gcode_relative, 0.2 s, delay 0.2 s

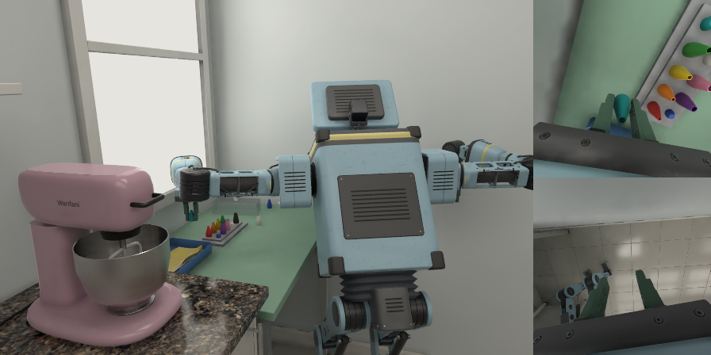R 262 -434 116, 0 0 -100, -25 -97 0, 42. L 265 630 88, 0 -1 -100, -21 -98 1, 25. Base. Camera -1231 402 609, 97 -5 -24, -6 -100 -3

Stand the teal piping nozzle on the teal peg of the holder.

T2 G91 G1 X24.5 Y-28.8 Z-0.7 A0.2 B0.0 C6.9 S19.7
